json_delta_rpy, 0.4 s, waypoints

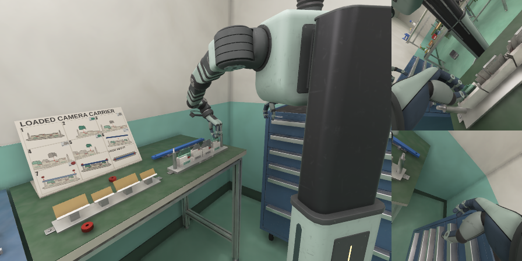R 447 -153 181, 0 0 -100, 100 0 0, 46, tips 13 10 105, 20 69 105, 5 68 105, -8 34 56. L 501 132 89, -5 -2 -100, 81 59 -5, 1, tips 13 -31 104, 20 -45 105, 5 -46 105, -8 -35 50. Base. Camera -467 443 391, 95 -20 -25, -22 -98 -4

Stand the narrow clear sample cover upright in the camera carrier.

{"right": {"position": {"x": -0.1, "y": 0.4, "z": 0.1}, "rotation": {"roll": 0.0, "pitch": -0.1, "yaw": 0.0}, "thumb": {"thumb_x": 0.1, "thumb_y": -0.5, "thumb_z": 0.0}, "index": {"index_x": 0.0, "index_y": 0.2, "index_z": 0.0}, "ring": {"ring_x": 0.0, "ring_y": -0.2, "ring_z": -0.5}}, "left": {"position": {"x": -0.1, "y": -0.1, "z": 0.1}, "rotation": {"roll": -0.1, "pitch": 0.0, "yaw": -0.1}, "grip": 0.04, "thumb": {"thumb_x": -0.1, "thumb_y": 1.2, "thumb_z": 0.0}, "index": {"index_x": 0.1, "index_y": -1.0, "index_z": 0.0}, "middle": {"middle_x": 0.0, "middle_y": -1.2, "middle_z": -0.1}, "ring": {"ring_x": 0.0, "ring_y": -0.1, "ring_z": 0.0}}}
